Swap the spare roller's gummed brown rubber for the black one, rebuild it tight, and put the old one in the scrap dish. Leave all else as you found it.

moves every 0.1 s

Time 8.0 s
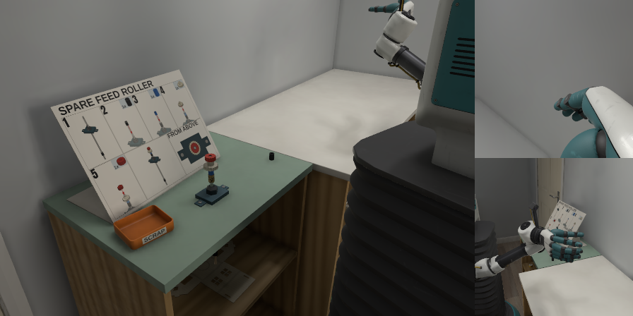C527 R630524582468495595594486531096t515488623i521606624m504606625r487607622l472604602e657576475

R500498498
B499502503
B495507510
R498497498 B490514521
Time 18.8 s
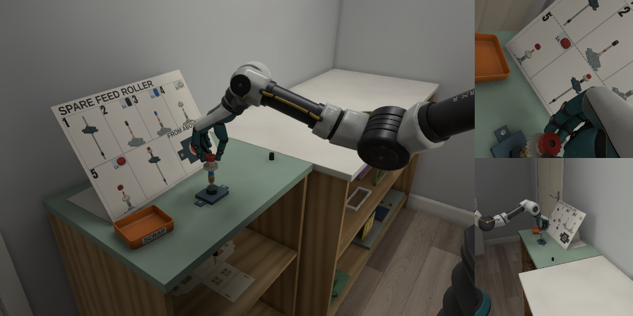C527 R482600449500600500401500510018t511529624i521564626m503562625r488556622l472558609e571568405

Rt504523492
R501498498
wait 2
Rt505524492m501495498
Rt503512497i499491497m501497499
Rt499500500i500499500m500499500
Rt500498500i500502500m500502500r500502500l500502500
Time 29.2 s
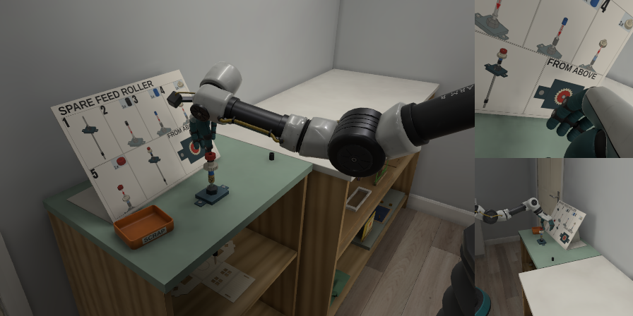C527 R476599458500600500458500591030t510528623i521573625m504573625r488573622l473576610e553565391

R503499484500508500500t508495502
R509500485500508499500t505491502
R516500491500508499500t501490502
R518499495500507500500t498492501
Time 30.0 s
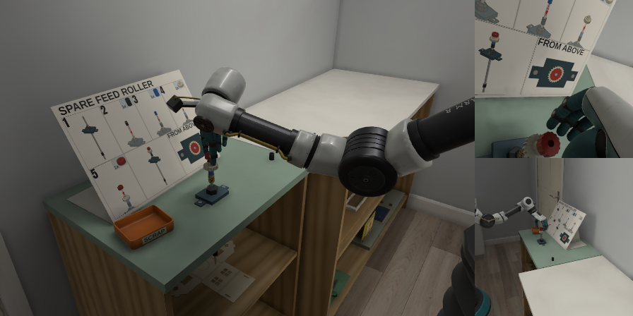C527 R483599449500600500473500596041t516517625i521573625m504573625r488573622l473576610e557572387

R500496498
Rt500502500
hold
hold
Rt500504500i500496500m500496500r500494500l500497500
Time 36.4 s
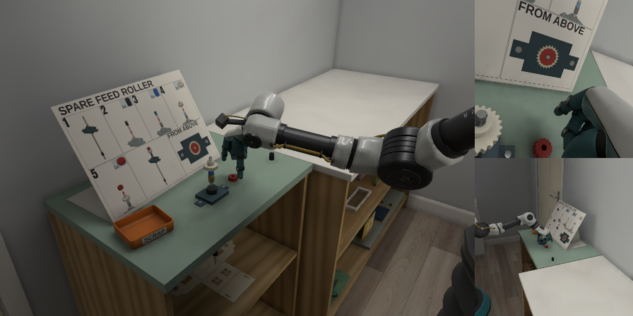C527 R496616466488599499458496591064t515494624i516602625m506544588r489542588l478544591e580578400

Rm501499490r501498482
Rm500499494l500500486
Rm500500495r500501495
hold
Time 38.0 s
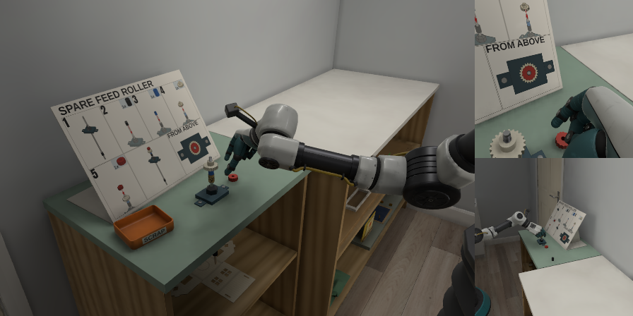C527 R493608454448585506499492600032t515514625i515578625m506544574r490540566l478539560e591586394

R499491486498513513500i500501500
R497492486498512513500m500500501l501500500
R495493487498511513500
R491496490498510511500
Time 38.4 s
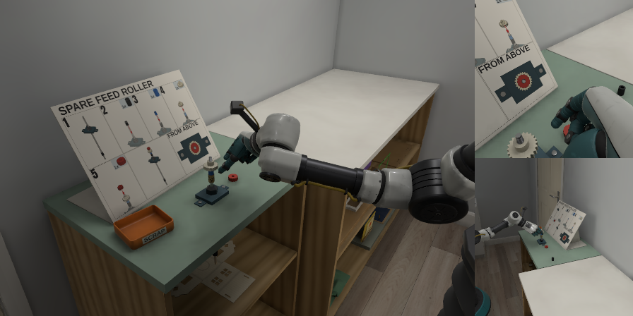C527 R491604449434574515519497598032t515514625i515578625m506544575r490540566l479539559e591589388

R486500494499508508500
R483503498499504505500
R485504501
R491502502
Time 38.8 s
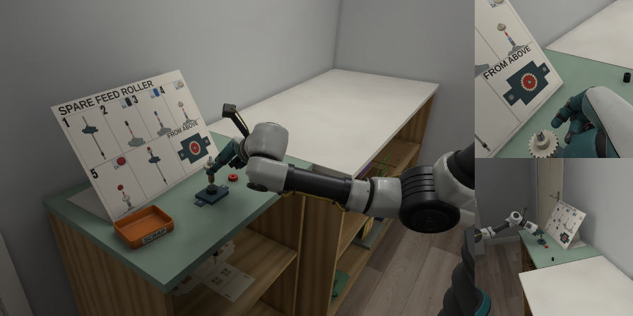C527 R485606449430569519526500597032t515514625i515579625m506544575r490540566l479539559e584589383

hold
hold
R501498499
Rt500504500i500497500
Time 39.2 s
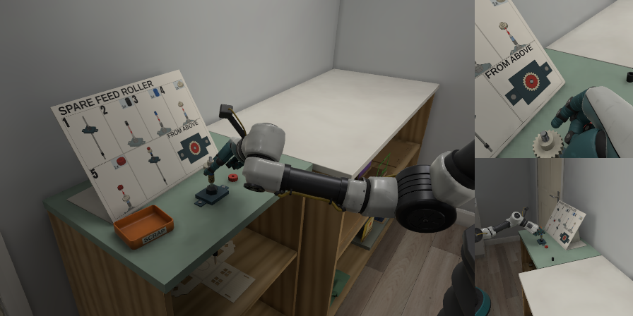C527 R484606449430569518526500597032t515514625i515579625m506544575r490540566l479539559e583589383

Rt500506500i500495500
hold
Rt500505500i500496500
Rt500505500i500496500
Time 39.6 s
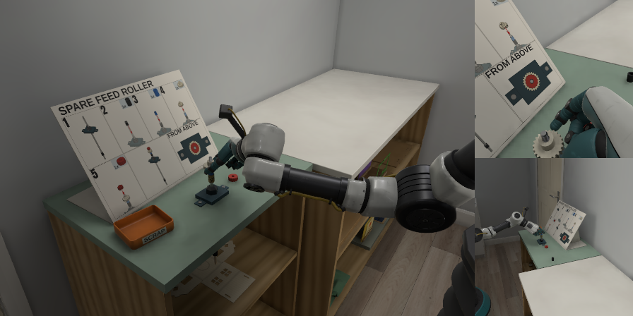C527 R484606449430569518526500597024t515520625i515574625m506544575r490540566l479539559e583589383

Rt500505500i500496500
Rt500500499i500496500
Ri500499500
Rt500506499i500496499m500500499
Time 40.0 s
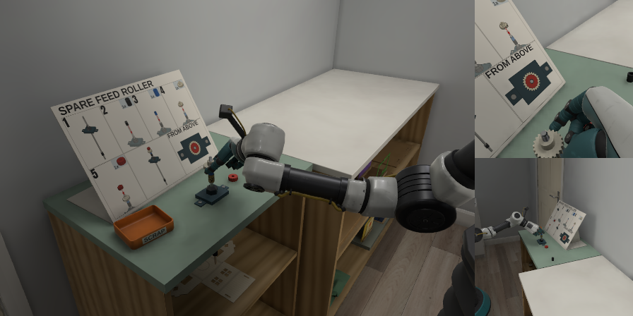C527 R484606449430569518526500597022t515521624i516571625m506544575r490540566l479539559e583589383

Rt501513498i501491498m500500497r500500497l500500498
Rt501517497i501487497
Rm500500497r500500497l501500497
Ri501487497m500500497r500500497
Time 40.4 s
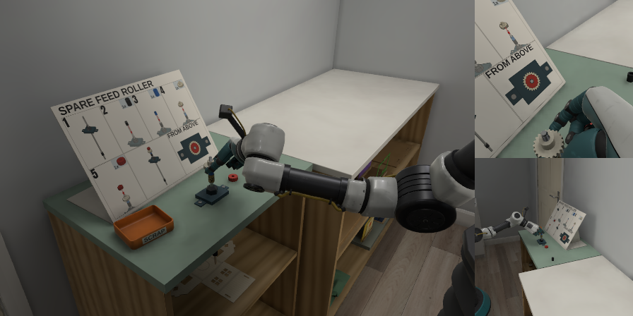C527 R484606449430569518526500597019t515523624i515570625m506544572r490540563l479539557e583589383

R501492499m500500497r500500497l501501498
R501484499m500500497r500500497l500500498
R501476499m500500497r500500497l500500498
R501472499
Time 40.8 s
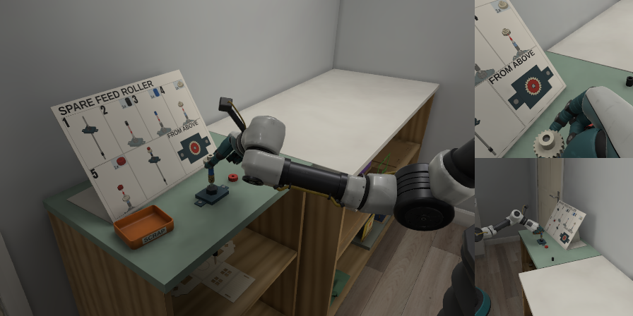C527 R484601449430569518526500597019t515523624i515570625m506544568r490540560l479539554e582588384

R502473500m500500497r500501497l500501498
R504477501
R511489504500497500500m500500497l500501498
R519501509500494500500
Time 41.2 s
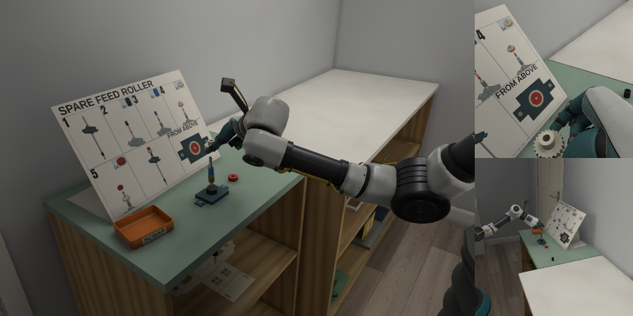C527 R486593450430569517524500597018t515524624i515570625m506544565r491541557l479540552e584587388

R523515517500492500500m500501498r499501499l500501499
R521524525500491500500
R517532530500490500500
R513535532500490500500r500502499
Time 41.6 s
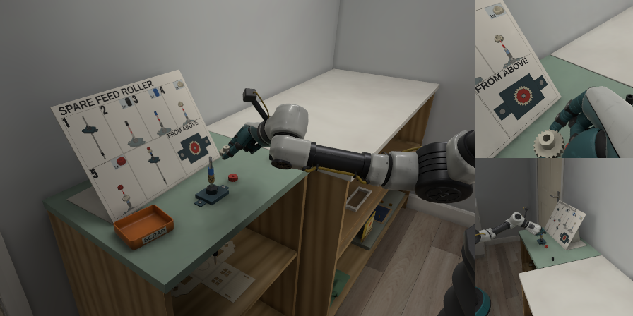C527 R494603460428569508511500599019t515524624i515570625m506545563r490542556l478541551e599584399

R510537528501492500500
R507537521501494500500
R504532511
R502524503500499500500
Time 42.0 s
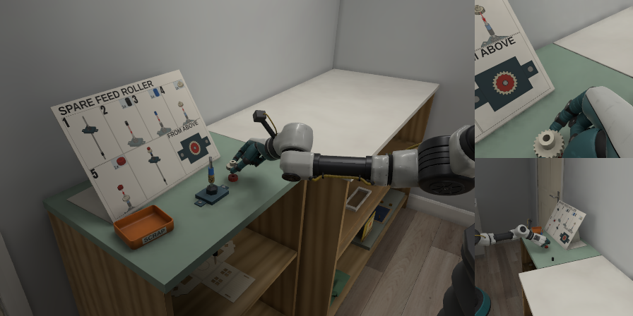C527 R497619470428569501502500600019t515524624i515570625m506545563r490543556l478541551e600583400

R501516499
R500508499
R500502499
hold
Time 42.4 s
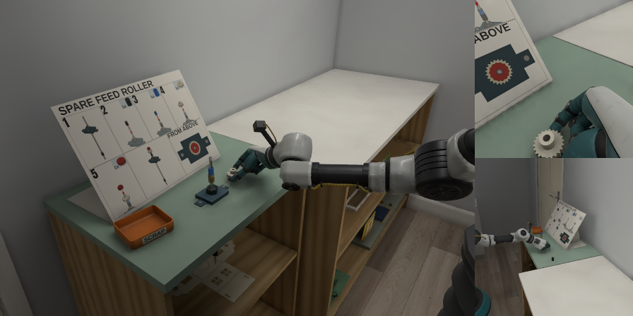C527 R497624470428569501501500600019t515524624i515570625m506545563r490543556l478541551e598584399

hold
Rt500509498i501492498
Rt500501500i500499500
Rt500498500i500502500
Rt500496500i500503500
Rt500496500i500504500
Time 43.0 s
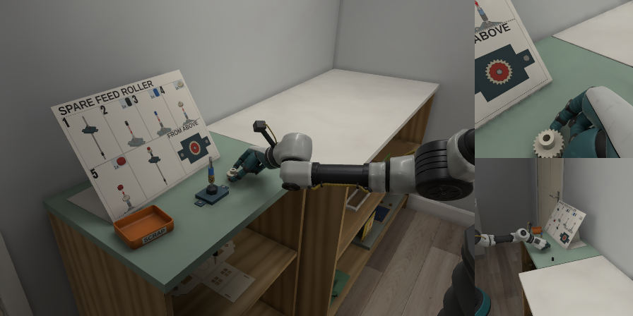C527 R497624470428569501501500600023t515521624i515573625m506545563r490543556l478541551e598584399

hold
Rt500497500m500499505r500499502l501498502
Rm500498507r500498506l500498505
R502494499m500498508r500498504l501498505
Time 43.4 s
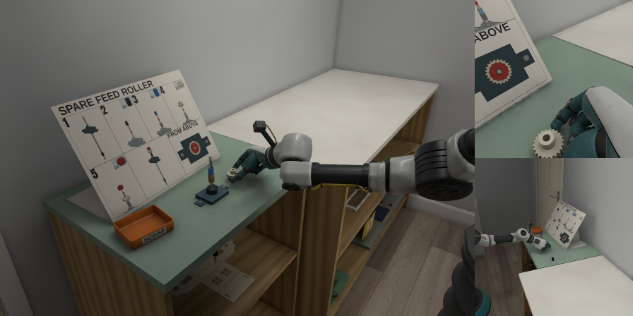C527 R497624470428569501501500600027t515518624i515576625m506544567r490542558l479540553e598584399

R508486499m500500506r500499507l500499503
R511479499i500501500m500501504r500499505l500500502
R510478497m500501503r500499505l500500502
R504478491500502500500r500500502
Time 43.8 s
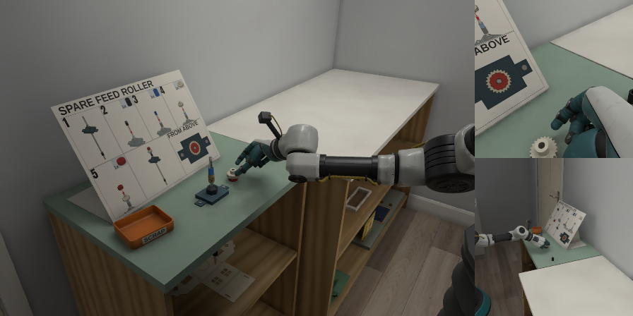C527 R501618469428569501502500600028t515517624i515576625m506544573r490540565l478539557e605581402

R496477482500505500500r500500501l501500502
R488476472500508500500
R482481462500511500500l500500502
R480486458500513500500l500500501
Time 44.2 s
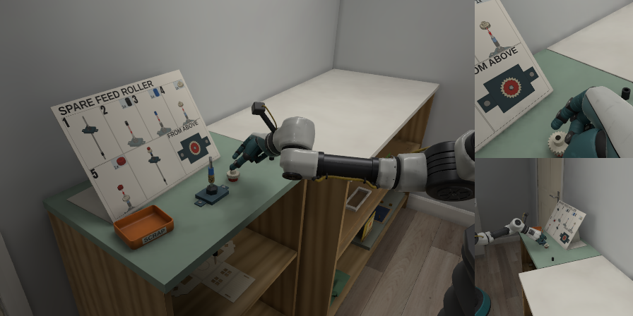C527 R497609459428569509513500599028t515517624i515577625m506544574r490540566l479539559e601586396

R483492463500511500500
R485497474500508500500
R484500488
R483501498500501500500
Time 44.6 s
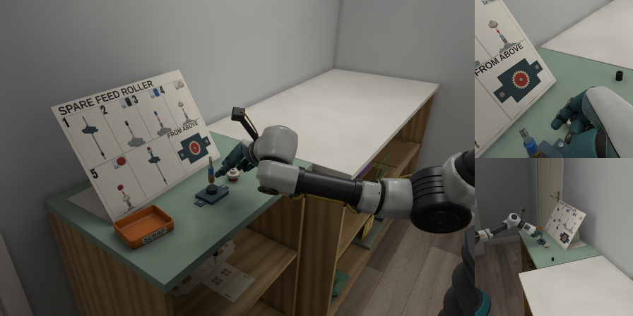C527 R489607448430569518525500597028t515517624i515577625m506544574r490540566l479539560e589591384

R484502503
R487502503
hold
R499498498
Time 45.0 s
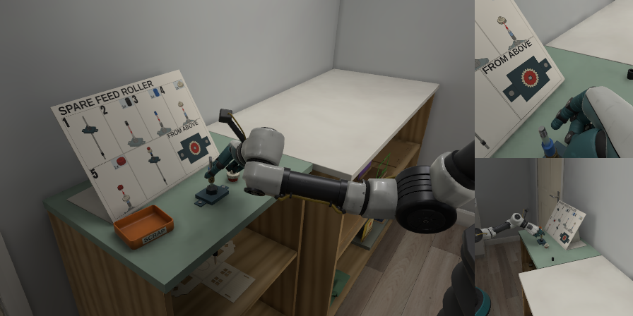C527 R484609449430569518526500597028t515517624i515577625m506544574r490540566l479539560e583589383

hold
hold
Rt500505500i500496500
hold
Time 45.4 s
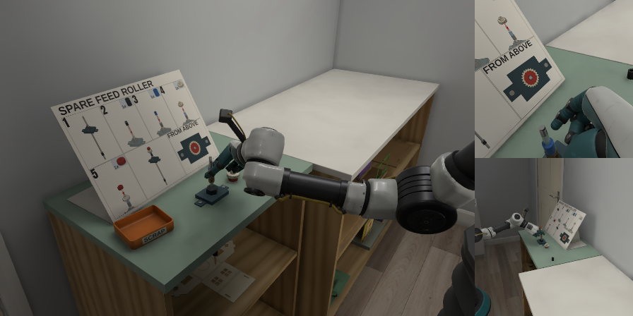C527 R484609449430569518525500597025t515519624i515575625m506544574r490540566l479539560e583589382

Rt500505500i500495500
Rt500504500i500496500
Rt500504500i500496500
Rt500504500i500496500
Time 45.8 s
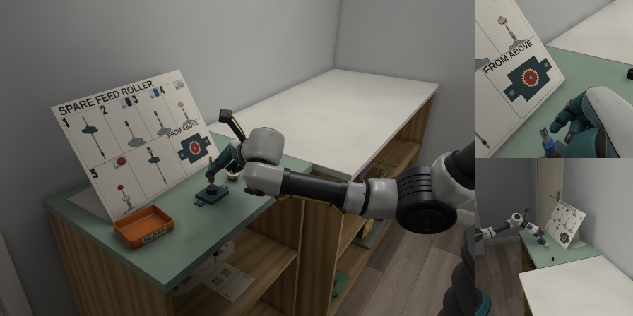C527 R484609449430569518525500597018t515524624i515570625m506544574r490540566l479539560e583589382

Rt500504500i500496500
Rt500504500i500496500
Rt500505500i500496500
Rt500505500i500496500
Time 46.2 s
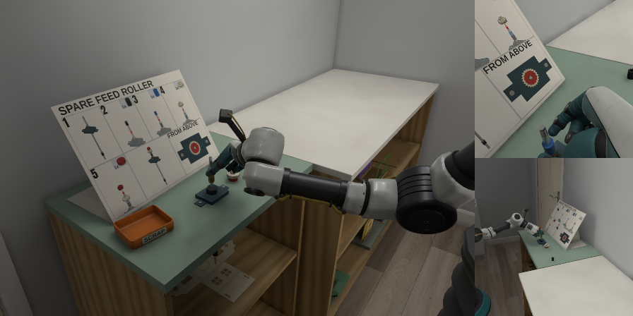C527 R484609449430569518525500597010t515529625i515566625m506544574r490540566l479539560e583589383

Rt500504500i500496500
Rt500505500i500496500
Rt500504500i500495500
Rt500505500i500495500
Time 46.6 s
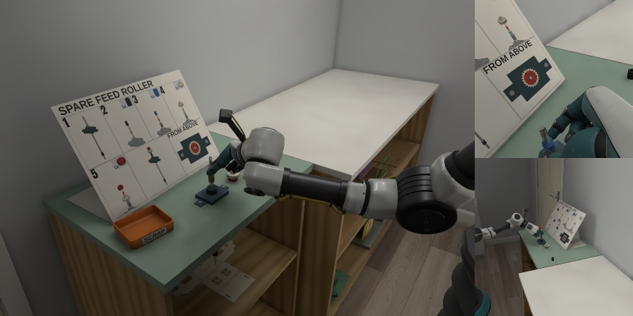C527 R484609449430569518525500597003t515534625i515561625m506544574r490540566l479539560e583589383

Rt500500499i501495500
Rt500502499i500498499
Rt501508498i501493498m500500499r500500499l500500499
Rt501514496i501489496m500500497r500500497l501500497
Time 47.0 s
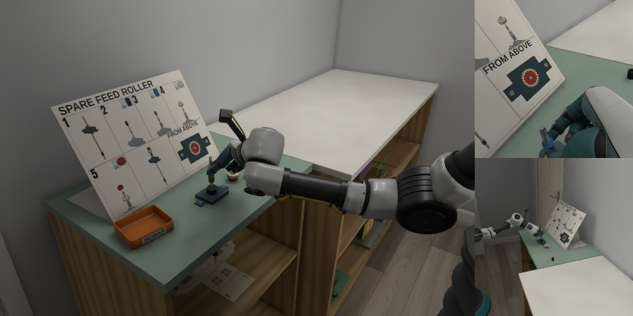C527 R484609449430569518525500597002t515535624i516559625m506544574r490540565l479539559e583589383

Rt501516495i502487495
Rm500500497r500500497l501501497
R501493499t502515495m500500497r500500497l501500497
R501482499i502487495m500500497r500500497l500500498
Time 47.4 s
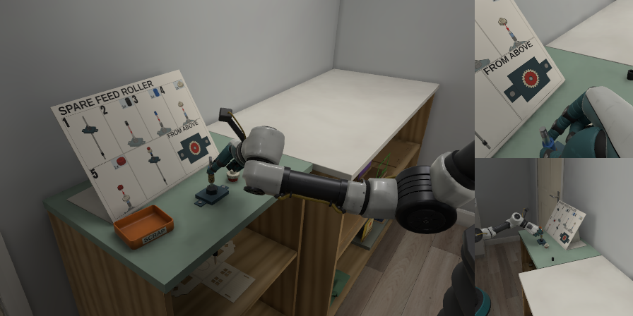C527 R484607449430569518525500597001t515535624i516558625m506544570r490540561l479539555e583589383

R501471500m500500497r500500497l500500498
R501464499
R500464498m500500497r500501497l500501498
R498471496
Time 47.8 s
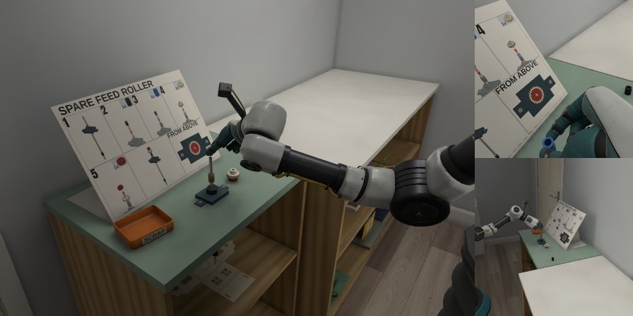C527 R483593449430569518526500597001t515535624i516558625m506544567r491541558l479540553e581587385

R495483491
R489497483m500500497r499501498l500501499
R483510475
R479522469
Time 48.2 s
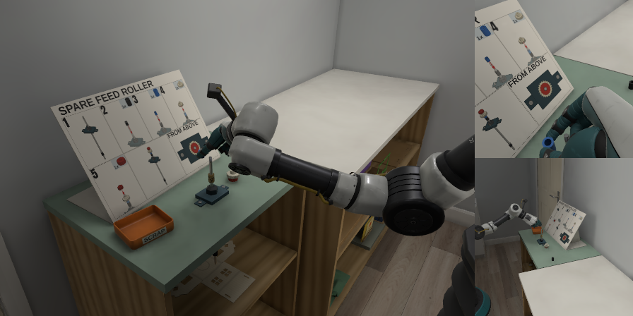C527 R477595441430569518525500597001t515535624i516558625m506544564r490542556l478541552e576588380

R479530468501501501500
R480537470m500501499r500502499l500501499
R483541474
R487543480
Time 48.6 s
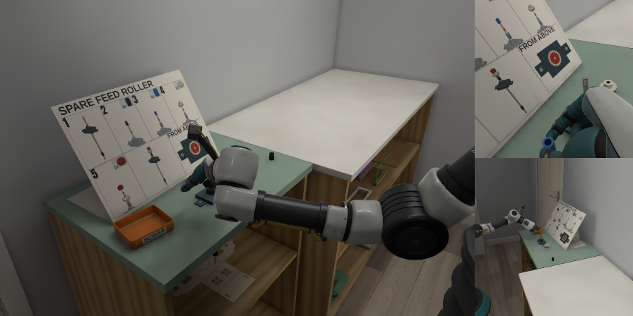C527 R469612429430569519526500596001t515535624i516558625m507545563r490543556l478542551e570589367

R491540485
R496531492
R500521497
R501511499
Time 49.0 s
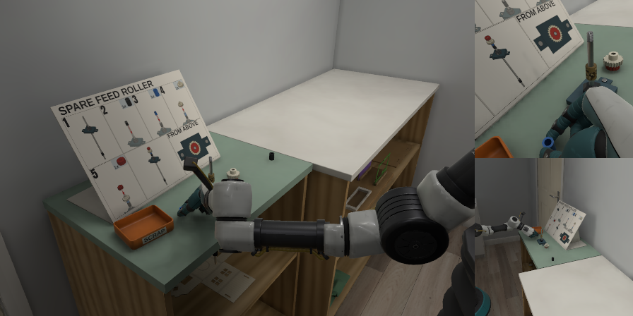C527 R467625427430569519526500596001t515535624i516558625m507545563r490543556l478542551e569589364

R501504500
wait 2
R501498499
hold
Rt501509497i501492497
Rt500502500i500499500
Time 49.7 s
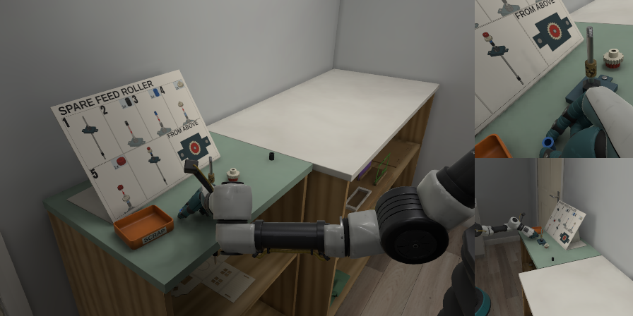C527 R467626427430569519526500596001t515535624i516559625m507545563r490543556l478542551e568589364

Rt500498500i500502500
Rt500496500i500503500
Rt500491500i500507500m500500502r500499501l500499501
Rt500490500i499509500r500499502
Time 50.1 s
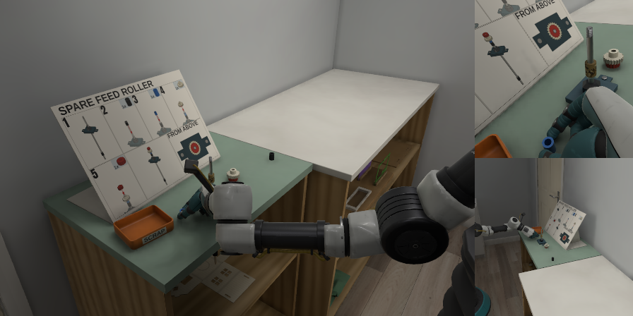C527 R467626427430569519526500596008t515531624i516563625m507545563r490543556l478542551e569589364

Rt500493500i499506500m500499507r500498506l501498505
Rm500497506r500499504l501499503
Rm500499507r500498507l501499506
Rm500500505r500499505
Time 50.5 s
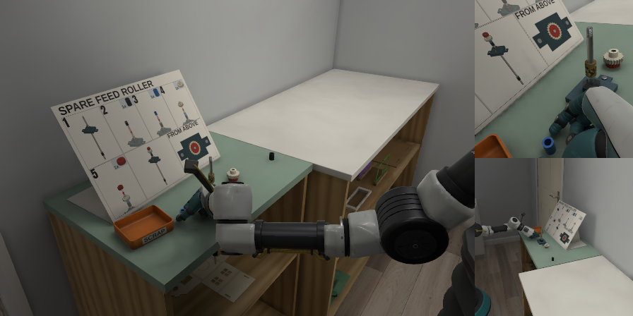C527 R467626427430569519526500596016t515524624i515569625m507543570r490541561l478540555e569589364

R503495498l500499504
R508486497r500500502
R514480498m500500501
R520479503500500499500
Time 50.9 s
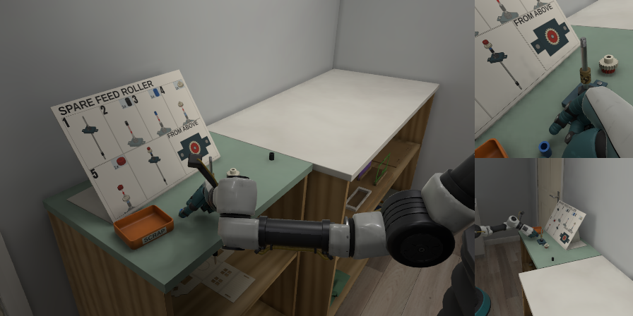C527 R470621426430569519526500596017t515524624i515569625m507543573r490540566l478539559e572591364

R526480511499500497500
R531484519499500497500
R534487526499500496500
R532487532499500496500
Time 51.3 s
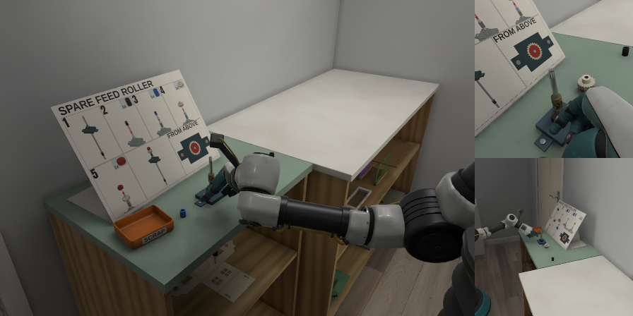C527 R483615434433572518526500597017t515524624i515569625m507543574r490540566l478539559e582593371

R524487532499500496500
R514491528500500497500
R504494521500500498500
R494497513
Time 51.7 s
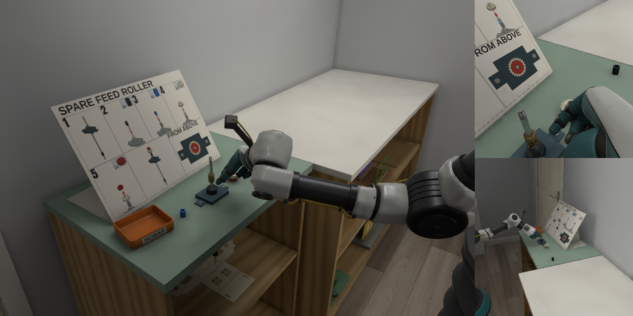C527 R490612446436575517526500597017t515524624i515569625m507543574r490540566l478539559e587591382

R487499507
R484501503
R487501502
R493500501
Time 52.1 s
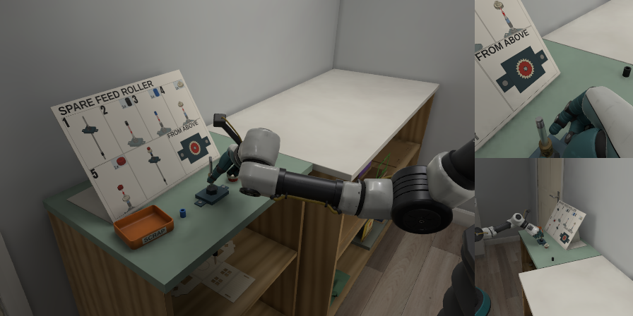C527 R484613449437575517526500597017t515524624i515569625m507543574r490540566l478539559e580589382

hold
hold
hold
hold
Rt500505500i500495500
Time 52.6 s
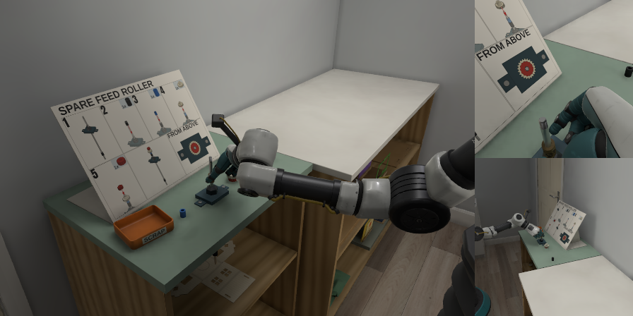C527 R483613449437575517526500597017t515524624i515569625m507543574r490540566l478539559e579588382

hold
Rt500505500i500495500
Rt500505500i500495500
Rt500504500i501495500
